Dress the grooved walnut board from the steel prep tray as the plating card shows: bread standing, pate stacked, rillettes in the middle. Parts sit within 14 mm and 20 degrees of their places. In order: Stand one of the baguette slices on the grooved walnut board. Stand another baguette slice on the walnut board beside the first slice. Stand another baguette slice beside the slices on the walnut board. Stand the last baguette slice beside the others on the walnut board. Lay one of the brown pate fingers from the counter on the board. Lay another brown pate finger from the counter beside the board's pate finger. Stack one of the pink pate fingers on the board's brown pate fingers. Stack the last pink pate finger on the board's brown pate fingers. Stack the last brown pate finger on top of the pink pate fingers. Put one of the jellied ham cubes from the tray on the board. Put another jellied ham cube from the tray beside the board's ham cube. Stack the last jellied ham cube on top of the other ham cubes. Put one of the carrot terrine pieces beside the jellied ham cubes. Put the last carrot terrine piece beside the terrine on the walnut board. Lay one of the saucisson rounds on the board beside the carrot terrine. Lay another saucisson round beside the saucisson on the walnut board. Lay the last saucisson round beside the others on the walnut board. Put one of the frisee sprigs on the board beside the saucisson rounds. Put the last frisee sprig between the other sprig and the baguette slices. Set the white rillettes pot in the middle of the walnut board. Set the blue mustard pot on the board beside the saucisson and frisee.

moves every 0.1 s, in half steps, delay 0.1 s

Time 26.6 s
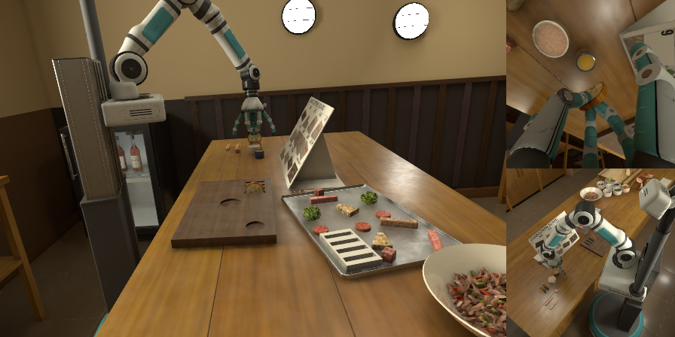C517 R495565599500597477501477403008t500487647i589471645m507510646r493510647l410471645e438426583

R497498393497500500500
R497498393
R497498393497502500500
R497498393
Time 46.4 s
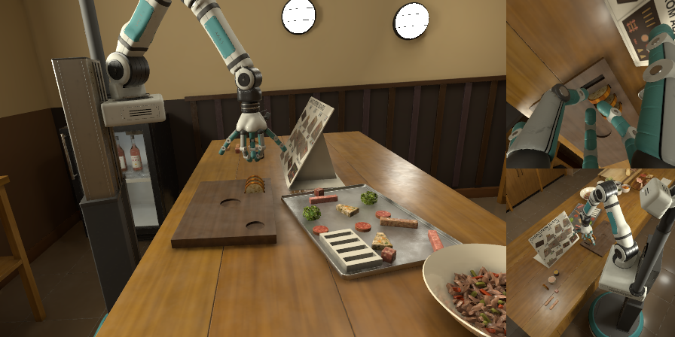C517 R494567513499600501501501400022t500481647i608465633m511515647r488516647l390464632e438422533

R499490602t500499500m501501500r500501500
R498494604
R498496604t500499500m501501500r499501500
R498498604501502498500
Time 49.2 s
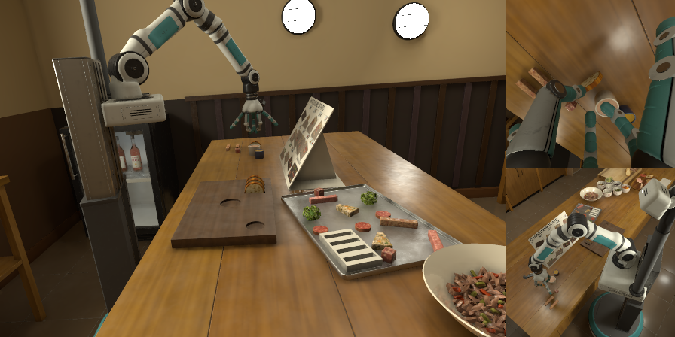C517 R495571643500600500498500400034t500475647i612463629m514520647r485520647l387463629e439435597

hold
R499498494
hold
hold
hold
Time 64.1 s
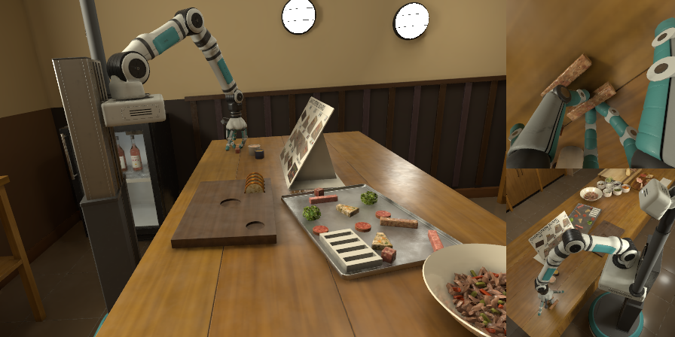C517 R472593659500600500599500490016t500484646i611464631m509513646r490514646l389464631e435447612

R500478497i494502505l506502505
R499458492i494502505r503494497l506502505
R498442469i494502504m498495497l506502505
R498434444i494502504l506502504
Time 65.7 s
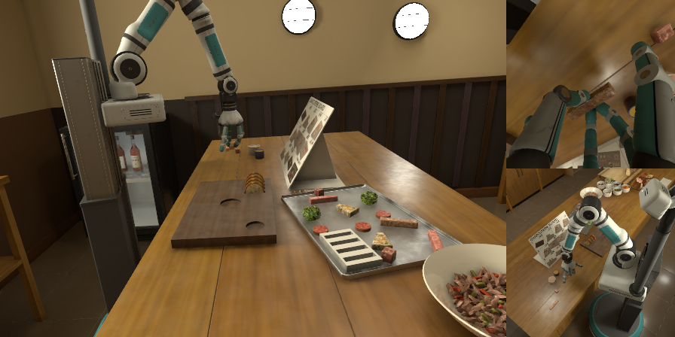C517 R470576593500600501600500491015t500484646i590471645m509513646r491514646l403469642e433420577

R496498392499498502500
R496498392
R496498392498500499500
R496500392i499501500m500494498
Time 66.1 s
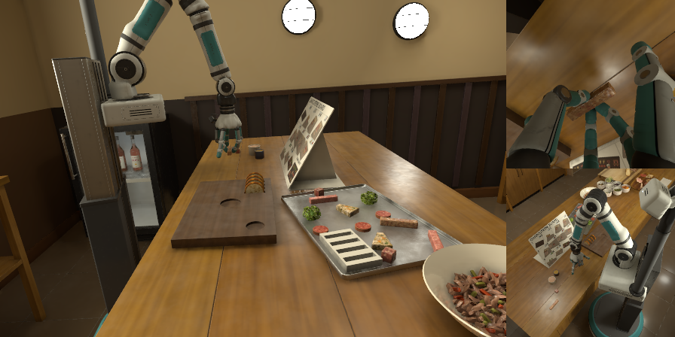C517 R470576570499600501600501492015t500484646i590471645m509513646r491514646l403469642e435418564

R496500392
R496498392
R496498392
R496500392497498500500
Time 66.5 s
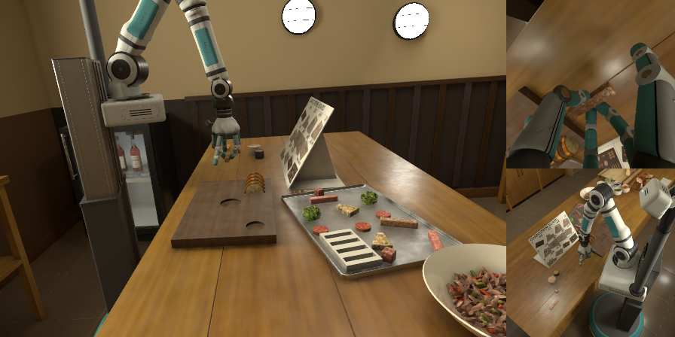C517 R469576546500600501600500492015t500484646i589471645m509513646r491513646l403469642e435417550

R496500394
R496500399
R497502404
R499504408t500508496r500494498
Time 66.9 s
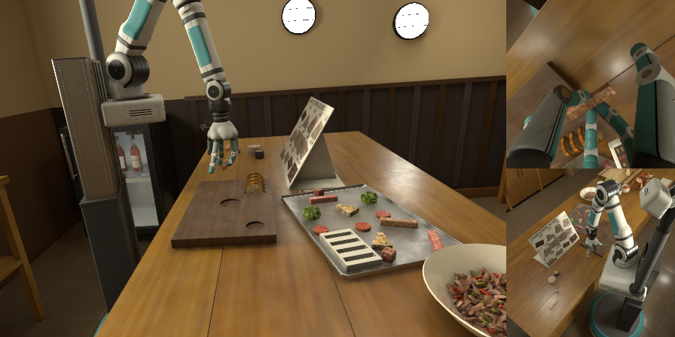C517 R468576524500600501600500493015t500484646i589471645m509513646r492513646l403469642e434418537

R498508413
R498512420
R499520433
R498528447t500506497m500496498r500496498l498499499
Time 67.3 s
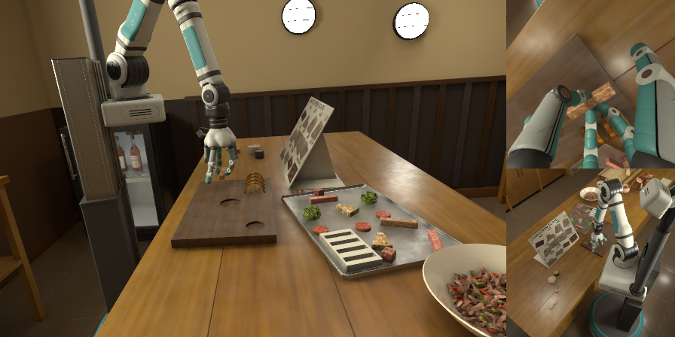C517 R468579506500600500600500493015t500484646i589471645m509513646r491513646l403469642e434421526

R499532470t500502499m500499499r500499499l499500500
R500532490t500499500m500501500r500501500
R497522500l501500501
R499508502t500499500m501501500r499501500
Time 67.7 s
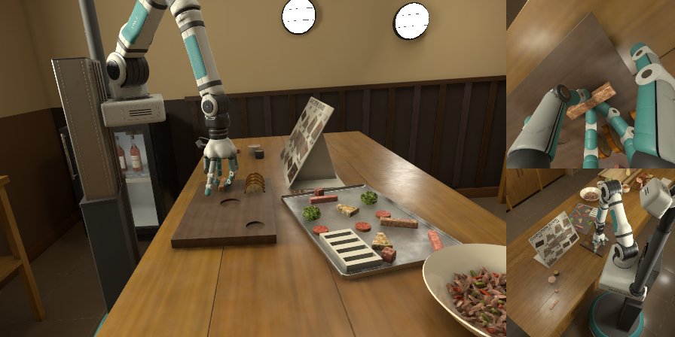C517 R468586500500600500600500493018t500482646i589471645m509514646r491514646l404469642e438428519

R499500502
Rt500497500i502499499m503503500r497502500l498500499
hold
Ri504499498r498502500l497499498
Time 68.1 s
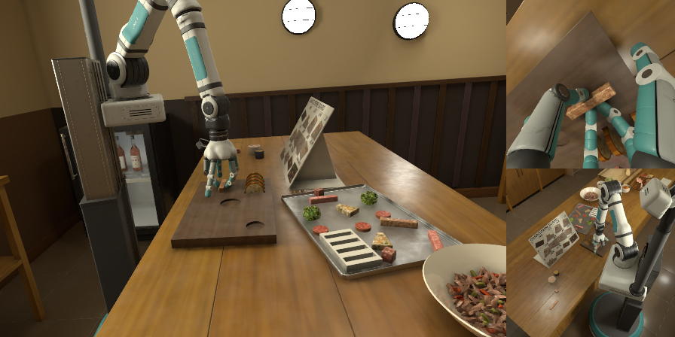C517 R468586500500600500600500493022t500481646i590471645m511515646r490515646l403468642e439428519

Rt500499500i511496494l493497494
Rt500499500i513496492r499501501l494498496
Rt500499500i513496492r499501501l490497492
R498500503i511496492m501501500l492498494
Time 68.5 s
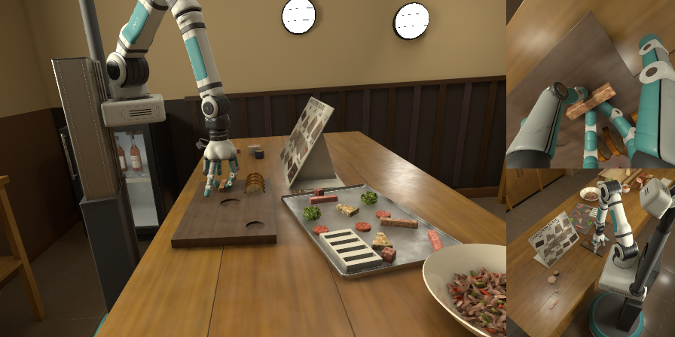C517 R468586500500600500600500493026t500479646i601467638m512517646r488517646l398467638e439428519

Ri509497493l494498495
Ri506498495l494498495
R497498500
Ri502499498
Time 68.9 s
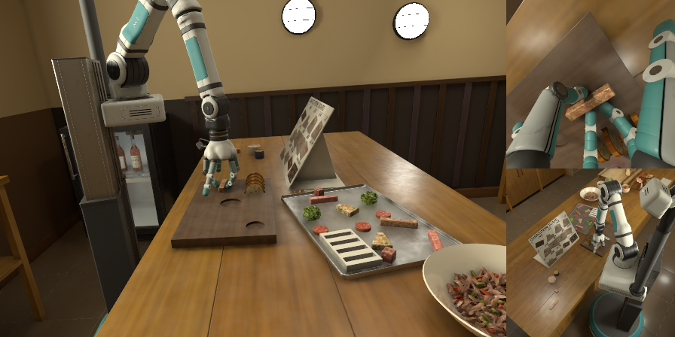C517 R468587501500600500600500493027t500479646i612464630m513518646r488517646l390464632e439428519

R497488500l497499497
R497470500
R500454514501498498500
R504444540
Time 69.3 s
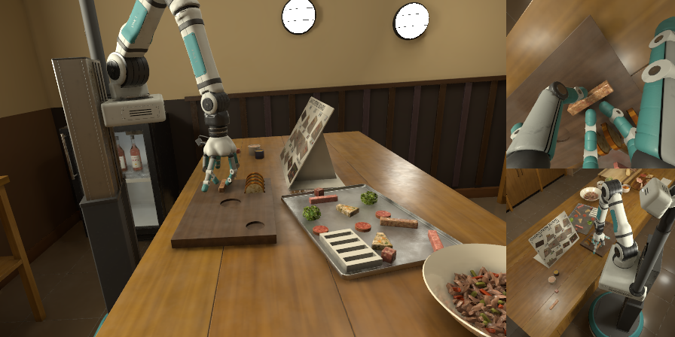C517 R468582501500600500600500493027t500479646i612463630m513518646r488517646l389464631e437426520

R510448566t500499500r499501500
R513464585
R513478595t500498500m501501500
R517486598t500499500
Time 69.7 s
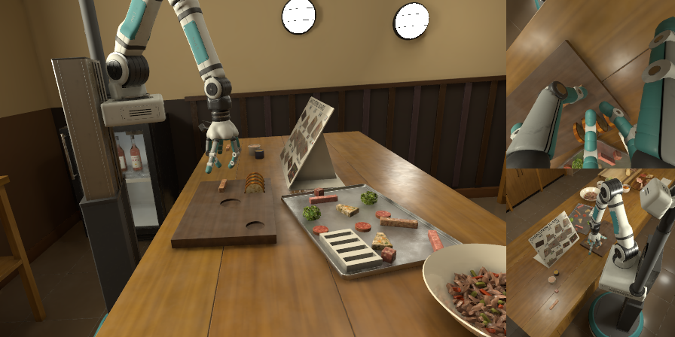C517 R470573516500600500600500493028t500478646i612463630m513518646r487518646l389464631e432418531

R516492599502498501500t500499500r499501500
R517496600
R516500602t500499500m500501500
R514500601
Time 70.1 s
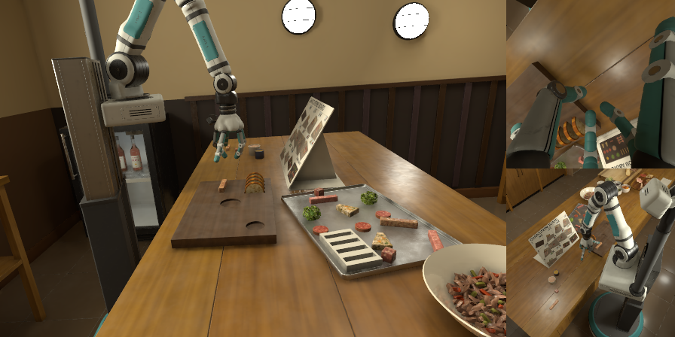C517 R474571538500600499600500494031t500477646i612463630m514519646r486519646l389464631e432416543

R514498601501498498500t500499500m501501500r499501500
R513498602
R510500603503498500500
R507500601
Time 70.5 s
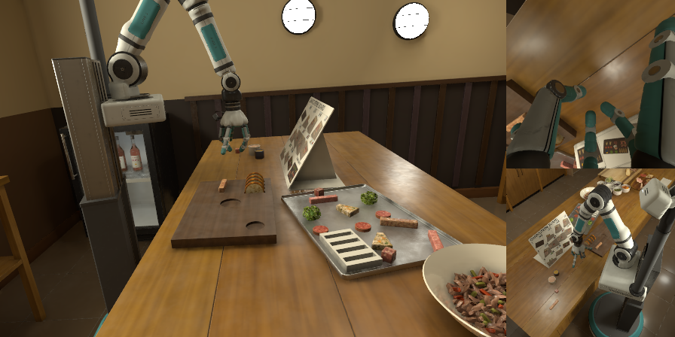C517 R477571561500600499600500495033t500476646i612463630m514520646r485520646l389464631e434416556

R503498600t500499500
R499498602
R494500601503498500500
R492500602
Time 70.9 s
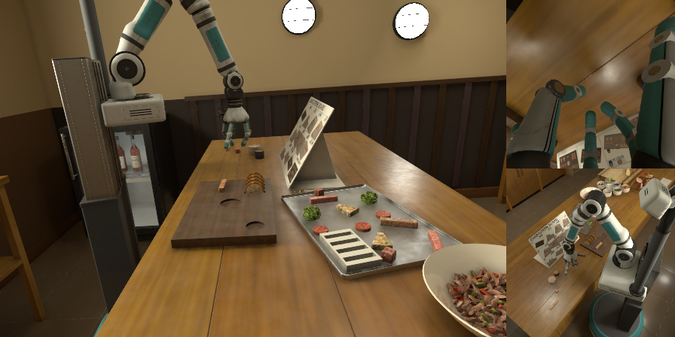C517 R477571586500600499600500496034t500475646i612463630m515520646r485520647l389464631e433418570

R487498601
R483498601
R479498598502498501500m500501500r500501500
R475498598
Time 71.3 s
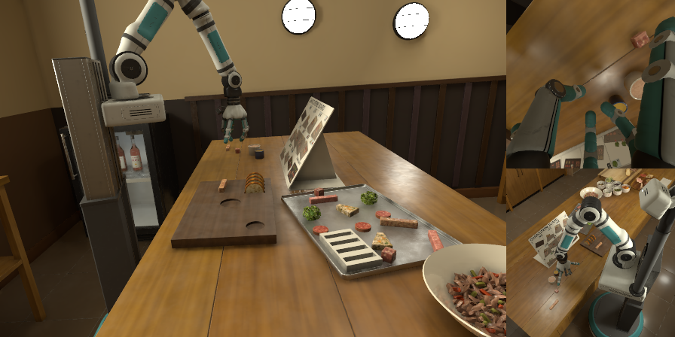C517 R474571606500600499600500497034t500475646i612463630m515520646r485520647l389464631e432419579

R471498597503498500500
R467500595
R470500591
R471500590
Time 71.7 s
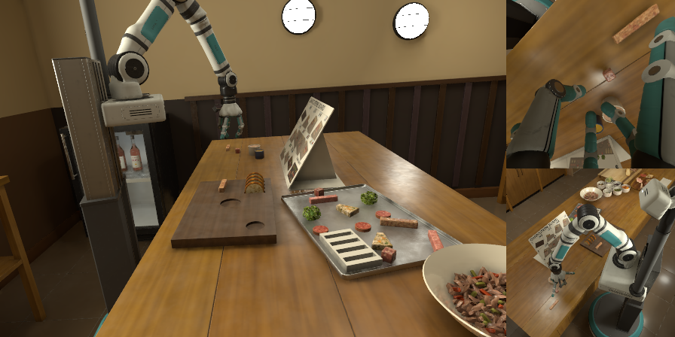C517 R468571628501600500600499498035t500475646i612463630m515521646r485521647l389464631e428422589

R472502585502498501500
R472502581
R473506576
R474512572
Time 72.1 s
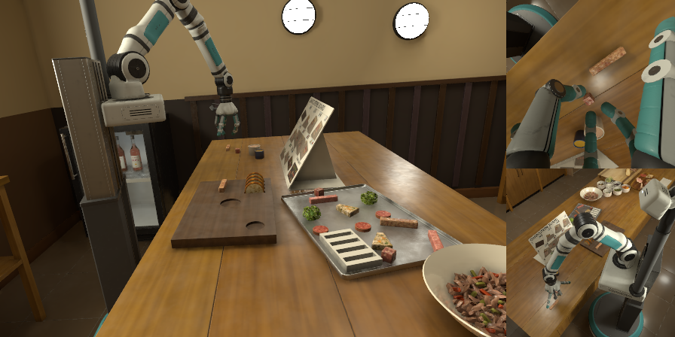C517 R462572647500600500600500498035t500475646i612463630m515521646r485521647l389464631e425426599

R478518558
R486522537503498500500
R493518517
hold
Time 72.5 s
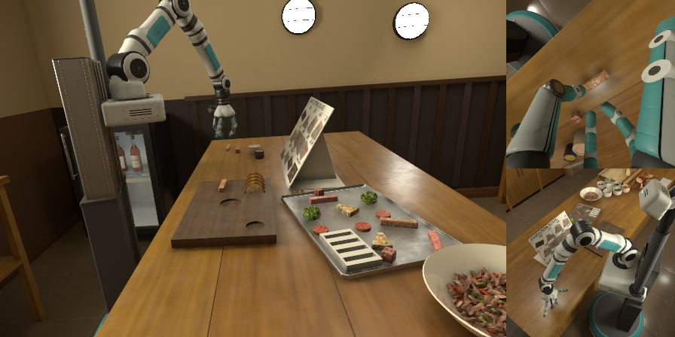C517 R458577659500600500600500499035t500475646i612463630m515521646r485521647l389464631e424432607

R498500499500500500500
hold
hold
hold
hold
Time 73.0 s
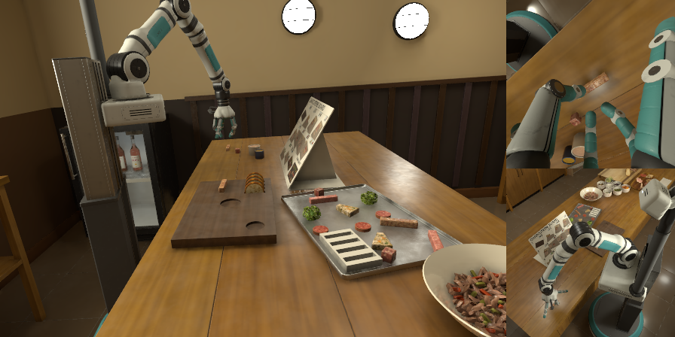C517 R458578659500600500600500499035t500475646i612463630m515521646r485521647l389464631e424433608

R499496494
hold
hold
hold
R501516498
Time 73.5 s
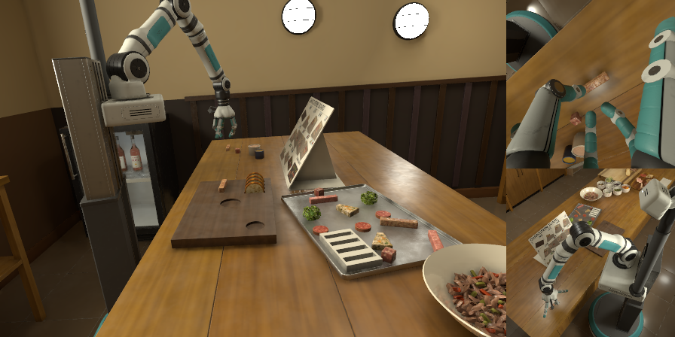C517 R458577659500600500600500499035t500475646i612463630m515521646r485521647l389464631e424433608

R503536500
R504550498
R502554497500502500500
R500548497
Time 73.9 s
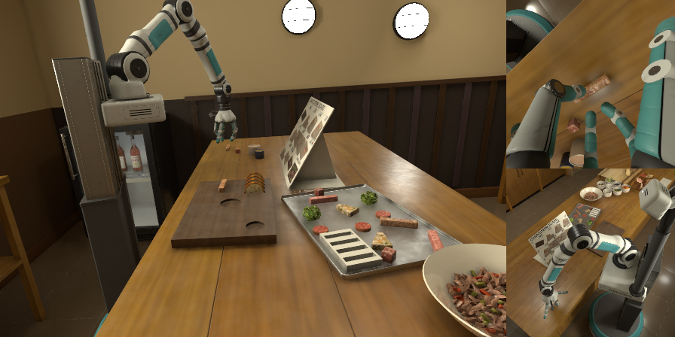C517 R459584659500600500600500499035t500475646i612463630m515521646r485521647l389464631e426438611

R500536497t500501500m500499500r501498500l499499498
R498518496t500505500m498496500r503496500
R500504497t500508500m496494500r505493500
R498500499t500510500m494492500r506491500
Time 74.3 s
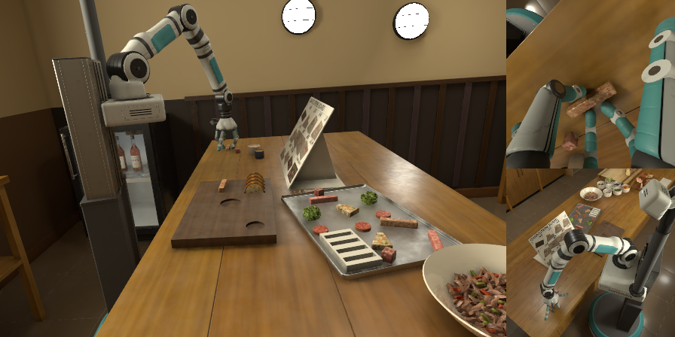C517 R459593659500600500600500498032t500476646i612463630m514520646r486520647l390464632e429443614

Rt500505500m497496500r503495500
Rt500504500m497496500r503496500l496499496
Rt500502499m499499499r502497498
Rt500506497i499501501m498497498r503495497l497500498
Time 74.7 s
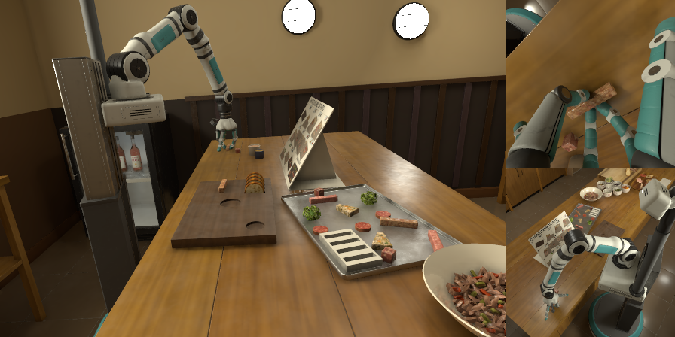C517 R459593659500600500600500498018t500483647i612463630m510514647r490514648l391464633e429444614

Rt500509495i495502504m496494496r504493495l501501501
R498496496t500509495i493502506l504502504
R498482496t500509495i493502506r504492496l507502505
R498466496i496501503m497494497l506502505
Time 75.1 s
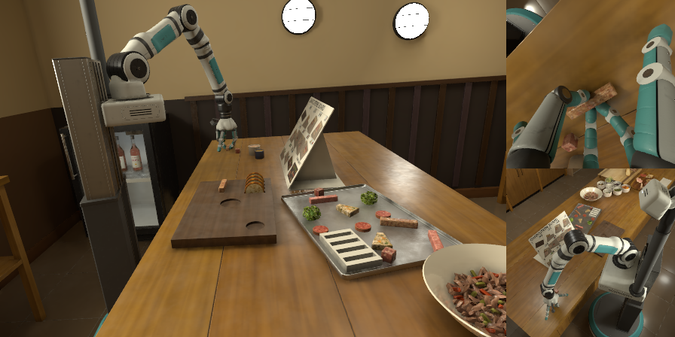C517 R459593659500600500600500498015t500484647i606466636m509513646r491513646l392465634e429444614

R492446494i497501502l505501503
R483432490l501500501
R463434483i497501502
R442450474i496501502l503501502
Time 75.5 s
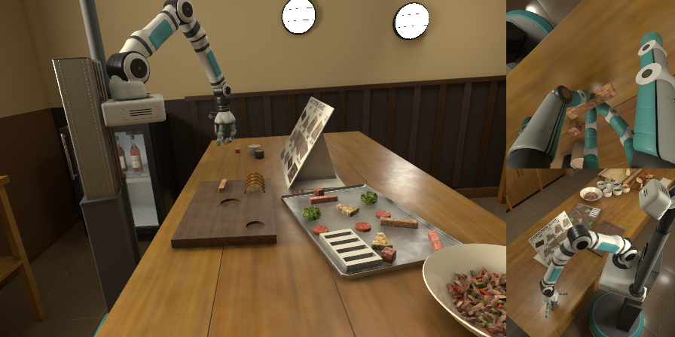C517 R458582658500600500600500498015t500485646i601467639m509513646r491513647l400467640e425435610

R432474471i496501502m498494497l502501501
R432494471i497501502
R450506477i496502502l502501501
R467508484r503492496l504501502
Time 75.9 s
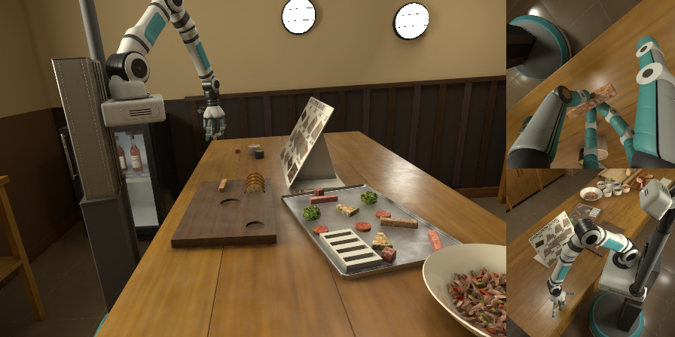C517 R444576653500600500600500498015t500484646i596468642m509513646r491513647l402468641e417427606

R484504491
R495500497i497501501l504501502
Ri496501502l504501502
hold
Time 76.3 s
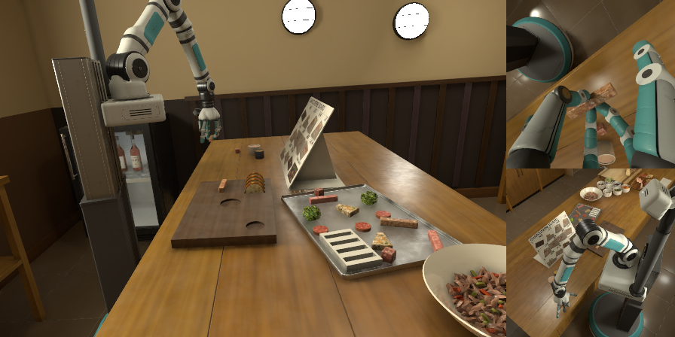C517 R440578651500600500600500498015t500484646i591471644m509513646r491513647l406470643e415426606

Rm498494497l503501502
B499496500
B498490500
B497483500
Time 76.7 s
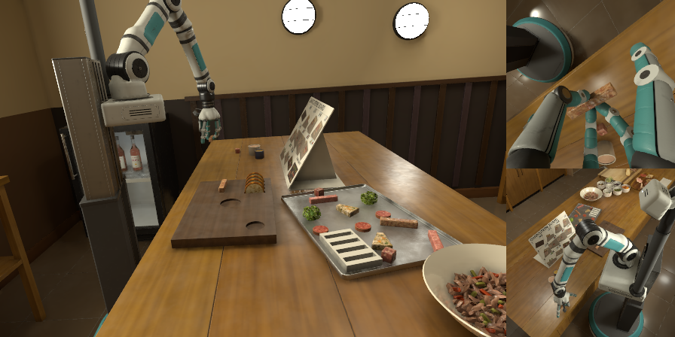C517 R440578650500600500600500498015t500484646i589471645m509513646r491513647l409470645e415426605

Rl499500499 B496475500
B494468500
B493462500
Rm499494497l502500500 B492456500
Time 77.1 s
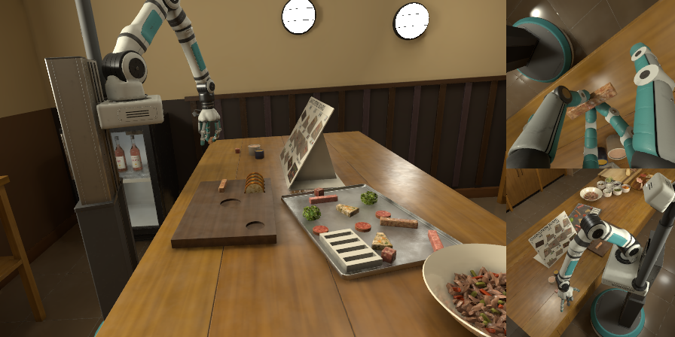C517 R441578638500600500600500498015t500484646i589471645m509513646r491513647l409471645e416426595

B491451500
B489446500
Rr502491495 B489442500
B488438500
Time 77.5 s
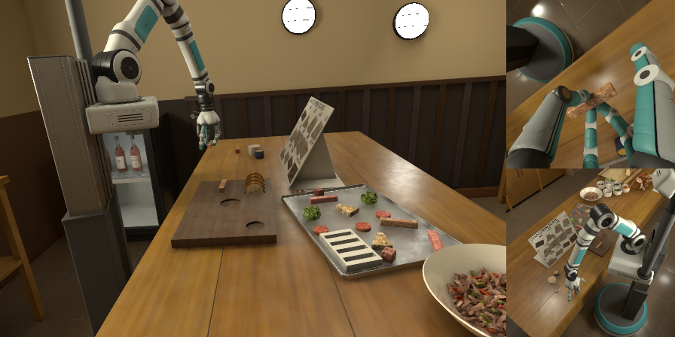C517 R443578615500600500600500498015t500484646i589471645m510513646r491513647l411471645e418426573

B488435500
B487432500
B487431499
B487430499
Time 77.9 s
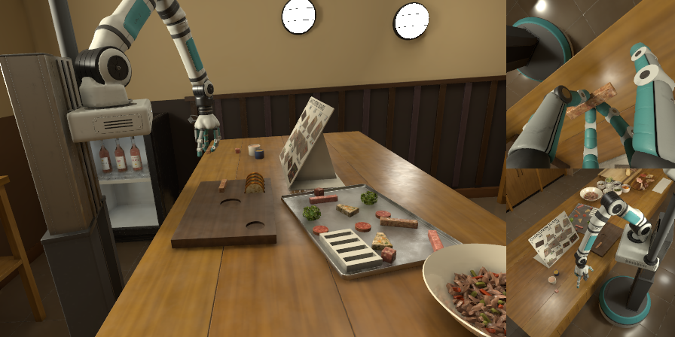C517 R446578586500600500600500498015t500484647i589471645m509513646r491512646l411471645e421426544

B487430500
Rt500510495m499494498r502492497 B487431500
B487433500
B488435500
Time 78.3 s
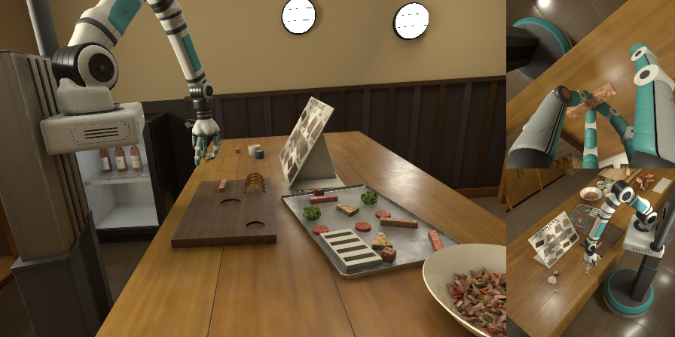C517 R449578554500600500600500498015t500484647i589471645m510513646r491512647l411471645e424426513

B489438500
B489441500
B489445500
B491450500
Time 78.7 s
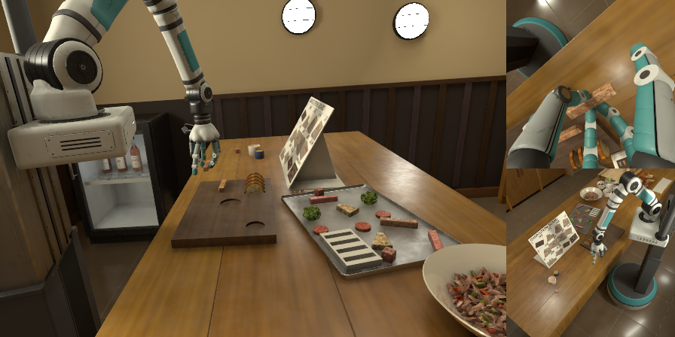C517 R452578527500600500600500498015t500484647i589471645m510513646r491512647l411471645e427427485

B492456500
B493462500
B494469500
B495475500
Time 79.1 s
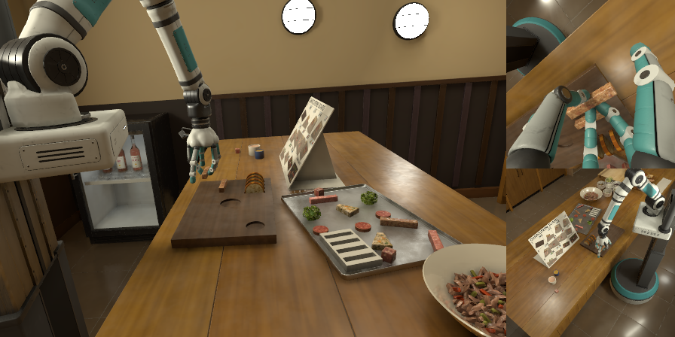C517 R453578508500600500600500498015t500484647i589471645m510513646r491512647l411471645e429427465

B496482500
B498489500
hold
hold
